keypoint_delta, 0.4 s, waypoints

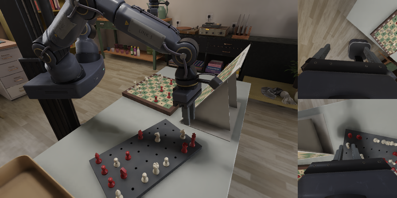R 129 350 412, 14 99 -10, -61 0 -79, 27. L 32 179 1185, 0 100 0, -2 0 -100, 110. Base. Camera 468, -1 55 84, 100 2 0

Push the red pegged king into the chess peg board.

R517516470501499499501499499 L500500500 B500500500
